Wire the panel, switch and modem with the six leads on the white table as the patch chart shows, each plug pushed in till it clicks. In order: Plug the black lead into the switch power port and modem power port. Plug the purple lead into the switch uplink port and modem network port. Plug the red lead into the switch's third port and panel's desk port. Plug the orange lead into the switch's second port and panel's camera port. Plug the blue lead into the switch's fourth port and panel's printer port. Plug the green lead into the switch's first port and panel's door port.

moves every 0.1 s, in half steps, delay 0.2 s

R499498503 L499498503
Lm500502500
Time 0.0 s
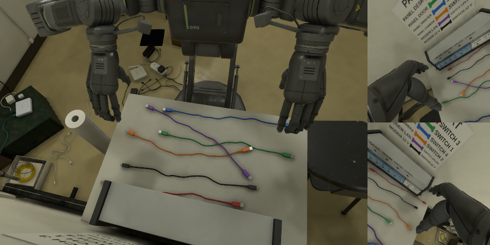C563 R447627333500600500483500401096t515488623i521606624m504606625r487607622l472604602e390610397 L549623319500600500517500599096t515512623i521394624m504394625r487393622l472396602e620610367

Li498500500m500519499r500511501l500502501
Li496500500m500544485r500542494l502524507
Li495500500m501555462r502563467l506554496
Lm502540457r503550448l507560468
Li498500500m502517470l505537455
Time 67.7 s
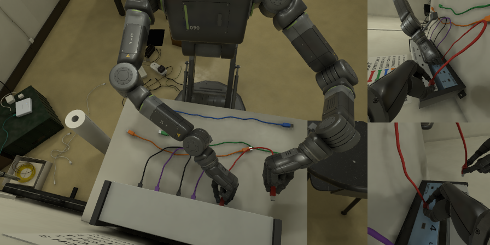C563 R515699275486568428596492474004t514533624i517557625m507545562r490543556l478542551e440650364 L549671280484569430597500478003t515466624i516442626m507455563r490457556l478459551e613665367

R498498510t502515495i501486494
R499498512t503515495
R499498512
R498498510i502487495
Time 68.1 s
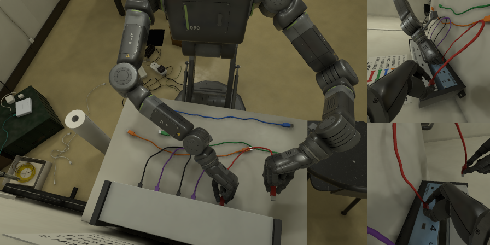C563 R515700276486568428596492474004t514533624i516556625m507545562r490543556l478542551e439650365 L549671280484569430597500478003t515466624i516442626m507455563r490457556l478459551e613665367

R499498507
hold
hold
hold
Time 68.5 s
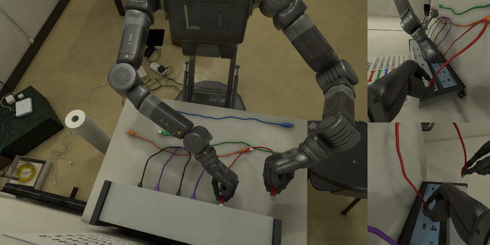C563 R515700277486568428596492474003t514533624i516557625m507545562r490543556l478542551e439651365 L549671280484569430597500478003t515466624i516442626m507455563r490457556l478459551e613665367

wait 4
Rt504515495
R497496504 Lt502486495i502514494
hold
hold
hold
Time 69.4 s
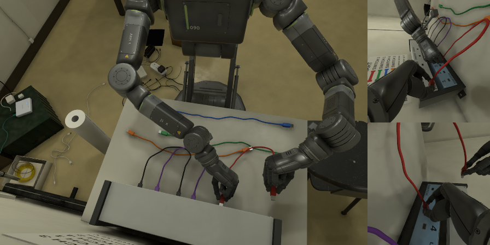C563 R515700277486568428596492474004t516533624i516557625m507545562r490543556l478542551e438651365 L549671280484569430597500478003t515466624i516442625m507455563r490457556l478459551e613665367

hold
R504498495507492505500
R508496489512486510500
R504490486508490507500
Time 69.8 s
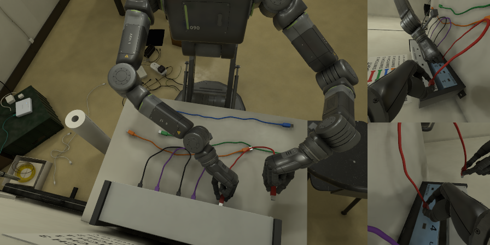C563 R516700277487570429597494476004t516532624i516557625m507545562r490543556l478542551e440649364 L549671280484569430597500478003t515466624i516442625m507455563r490457556l478459551e613665367

R498494492
R495498496
R495498496
R497498495
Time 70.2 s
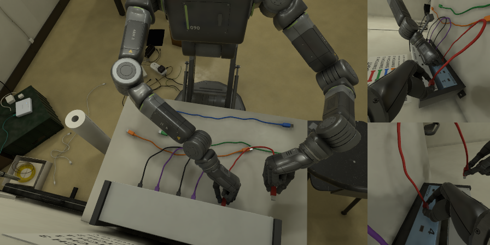C563 R516699275488572431598498480004t516533624i516557625m507545562r490543556l478542551e443643363 L549671280484569430597500478003t515466624i516442625m507455563r490457556l478459551e613665367

R497496495
R495496496
Rt500515495
hold
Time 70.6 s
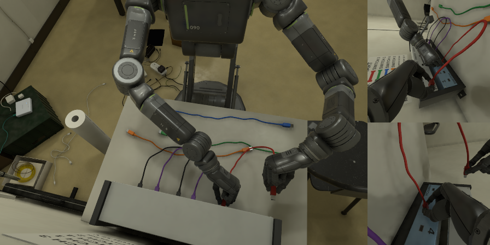C563 R516699274488572432598498480003t517533624i516557625m507545562r490543556l478542551e444642362 L549671280484569430597500478003t515466624i516442625m507455563r490457556l478459551e613665367

hold
R494498497t500517494i503485494
R491500496t500519494i503483493
R490500494
R490500494
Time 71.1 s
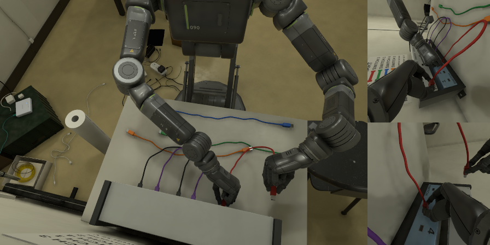C563 R516699273488572432598498480003t517533624i516557625m507545562r490543556l478542551e445642362 L549671280484569430597500478003t515466624i516442625m507455563r490457556l478459551e613665367

Rt499518494
hold
R491500496
R492498498
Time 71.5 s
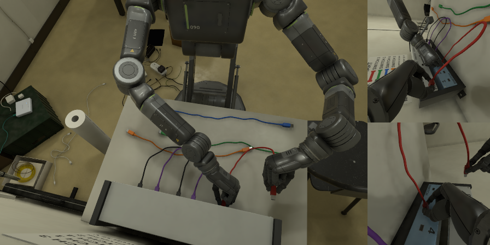C563 R516700273488572432598498480003t516533624i516557625m507545562r490543556l478542551e445643362 L549671280484569430597500478003t515466624i516442625m507455563r490457556l478459551e613665367

hold
R492500498495502503500t501526489i505475488m500500501l500500501
R492502498484502504500t504538481i508464479
R493504499472500506500t503539479i508463477
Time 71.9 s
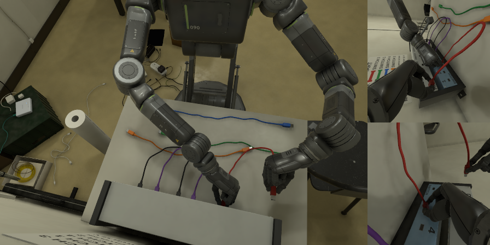C563 R516700273488572431598498480003t516533624i516557625m507545562r490543556l478542551e445643362 L549671280484569430597500478003t515466624i516442625m507455563r490457556l478459551e613665367

R493504499464500508500e482580521
R493504495459502508500t503538480
R491502491469502505500
R488498486483502502500
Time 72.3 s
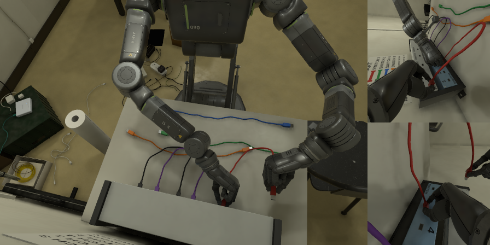C563 R516700273485557419598498481002t517535624i516557625m507545563r490543556l478542551e441656366 L549671280484569430597500478003t515466624i516442625m507455563r490457556l478459551e613665367

R487496480
R485496476
R485496476t504538480m500500499l500500499
hold
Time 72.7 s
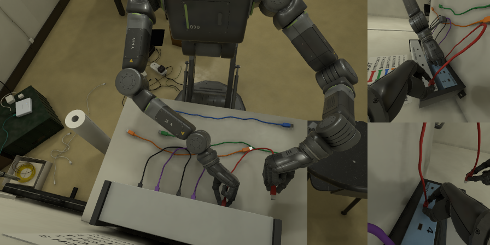C563 R516700273484548414598497481002t517535624i517557625m507545563r490543556l478542551e442660368 L549671280484569430597500478003t515466624i516442625m507455563r490457556l478459551e613665367

R486498478496502502500
R484498479
hold
R485498481t502535483i507466480
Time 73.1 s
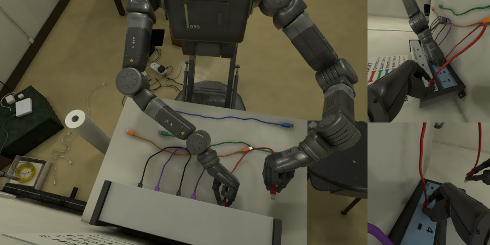C563 R516700272484548414598498481002t518535624i517557625m507545562r490543556l478542550e442660368 L549671280484569429597500478003t515466624i516442625m507455563r490457556l478459551e613665367

R488498490t501530486i505470484
R489498501t500527489i504474487
R493498508t500524491i504476489
R495496512t500521492i503477490 L496498502
R495496512t501520492i503478490
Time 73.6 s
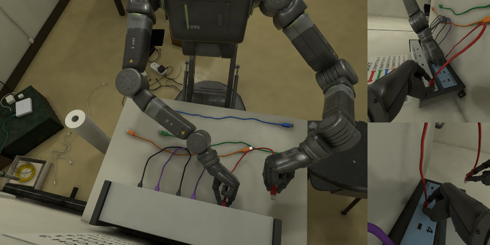C563 R515700273484548414598498480002t517535624i517558625m507545562r490543556l478542550e441661368 L549671279484569430597500478003t515466624i516442625m507455563r490457556l478459551e613665367

R496496509t502520493i503479491
Rt502519493
Ri502480491
Rt502517494i502482493
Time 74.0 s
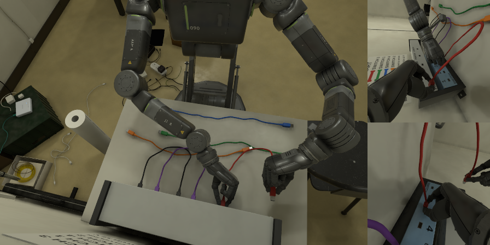C563 R515700273484547413598498480002t516534624i517558626m507545562r490543556l478542550e440662368 L549671279484569430597500478003t515466624i516442625m507455563r490457556l478459551e613665367

Rt501508498i502492498
R497496506t501500500i501500500
R498500513496502502500t501499500i501501500
R501502522489504506500t500498500i500501500
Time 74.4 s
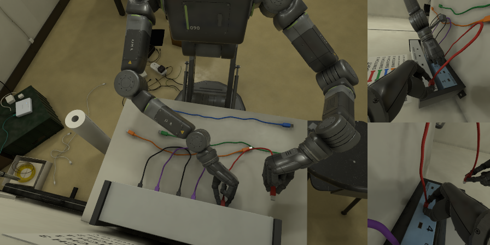C563 R515700274483547413598498480003t516534624i516559626m507545562r490543556l478542550e440662369 L549671280484569430597500478003t515466624i516442625m507455563r490457556l478459551e613665368

R503502528485504506500t500497500i500501499
R502500524487504505500t500497500i500501499
R500500516490502503500
R499498507i500501500m500500501r500500501l500500501
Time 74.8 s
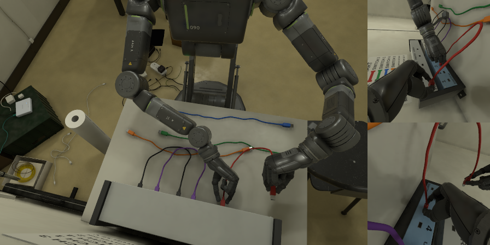C563 R515701278480540411598500478007t516531624i516562626m507545562r490543556l478542550e439669372 L549671280484569430597500478003t515466624i516442625m507455563r490457556l478459551e613665368

Rm500499505r500498503l501499503
Rt499501500i499500500m500499506r500499503l501497504
Ri499500500m500498508r500498506l501499504
Rt499504500i499496500m499499508r500498507l501499506
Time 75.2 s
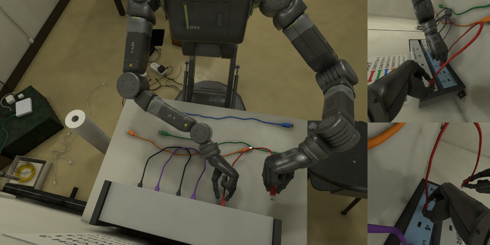C563 R515701279479537410597500478009t516530624i516563625m507544565r490542558l478541552e439670373 L549671280484569430597500478003t515466624i516442625m507455563r490457556l478459551e613665367

R500498500t500505500i500495500r500499506
R502498499i501495500
Rt500504500i501494500
Rt500504500i500499500
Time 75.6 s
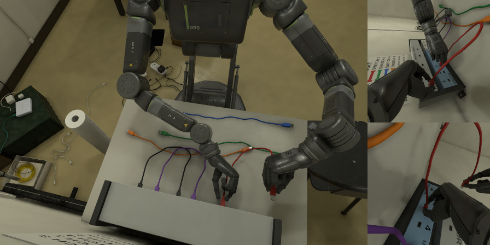C563 R515701278479537410597500478002t515534624i516559626m506543574r490540566l479539559e439670373 L549671280484569430597500478003t515466624i516442625m507455563r490457556l478459551e613665367

Rt500504500
Rt500504498i501494498m500500499
Rt501509497i502487496m500500497r500500497l500500498
Rt501514494i503482493
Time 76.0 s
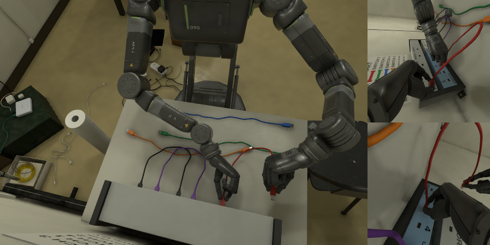C563 R516701278479537410597500478000t515537625i516558626m506543574r490540566l479539559e439670372 L549671280484569430597500478003t515466624i516442625m507455563r490457556l478459551e613665367

Rm500500497r500500497l501500497
R496496497t501510497i502489496m500500497r500500497
R494496492t500506498i501493498m500500497r500500497l501501498
R491496487t500507498i501492498m500500497r500500497l500500498
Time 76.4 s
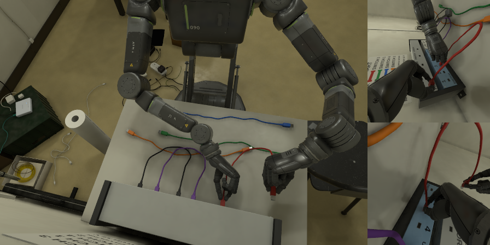C563 R516701278480537410598500478000t515537624i516555625m506544570r490540562l479539556e440670372 L549671280484569430597500478003t515466624i516442625m507455563r490457556l478459551e613665367

R490496481t500509497i501491497m500500497r500500497l500500498
R487498475t501511497i502489496m501500497l500500498
R485498472t500513496i502488495m501500497r500501497l500501498
R481498474t500515495i502487495m500500497l500501498
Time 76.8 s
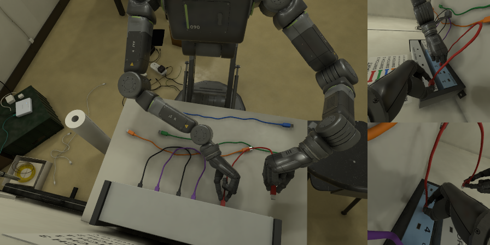C563 R517700277481538409598499479000t516536624i516554625m506544567r490540559l479540553e441669372 L549671280484569430598500478003t515466624i516442625m507455563r490457556l478459551e613665367

Rt501516494i503485494 Lt503485495i502513496
Rm500501498r499501499l500501499
hold
Rr499501499
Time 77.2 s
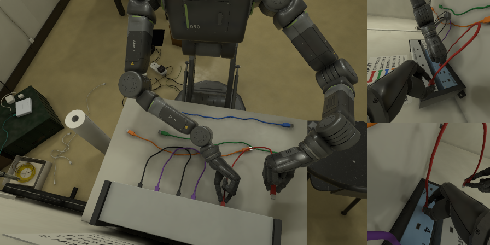C563 R516700276481538409598499479000t517536624i518554625m506544564r490541557l478541551e441668371 L549671280484569429597500478003t516466624i516442626m507455563r490457556l478459551e612665367

R485504485t499516495i500486494
R490502494t498507497i499494497m500500503r500500502l500500501
R495498503500500500500t498493500i499510500m500500506r500499506l501498506
R497496506t498484500i498519500m500499506l501498507
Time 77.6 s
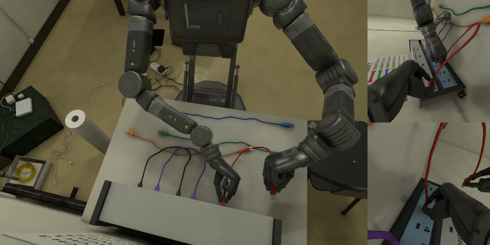C563 R516700276480538409598499478000t516536624i517554625m507545564r490542557l478541551e441669372 L549671280484569430597500478003t516466624i516442626m507455563r490457556l478459551e612666367

R499490512502500499500t499482501i498520501m499499508r500499507 L492496502
R502476526510500497500t499488500i498513500l500500503 L471496502
R501462540518502495500t500496500i499504500r500500502 L449498502t501486496i502514495
R490452553527504495500r500500501 L431502498
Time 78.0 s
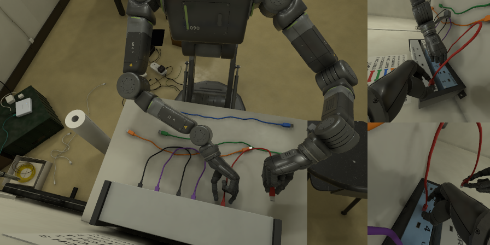C563 R516699278481540411598499478024t515520624i515574626m506543573r490540565l479539558e439667371 L547671279484569430597500478003t516466624i516442626m507455563r490457556l478459551e611666366

R477450560530506493500i500499500 L428502497
R464450560528506494500 L437504493
R454458558524508494500e446456504 L453506489
R452462550520510496500e449464507 L471508484
